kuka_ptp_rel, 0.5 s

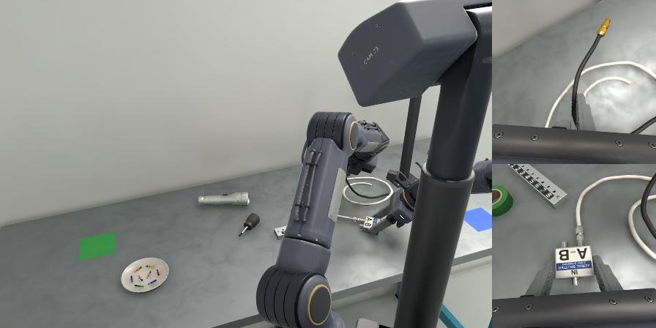R joints -17 61 3 74 26 42 88, 553 113 20, 0 65 -76, 100 1 0, 54. L joints -15 54 -15 65 -48 45 43, 705 233 84, 46 37 -81, 23 -93 -29, 6. Torso joints 491. Camera -459 33 802, 78 37 -50, 40 -92 -6

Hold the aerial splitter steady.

R: PTP_REL {A1 0.00, A2 0.04, A3 -0.01, A4 -0.06, A5 0.00, A6 0.03, A7 0.01}
R: GRIP(44.4)
L: PTP_REL {A1 -5.62, A2 -13.62, A3 -9.39, A4 16.28, A5 -6.48, A6 -2.50, A7 10.06}
L: GRIP(0.3)
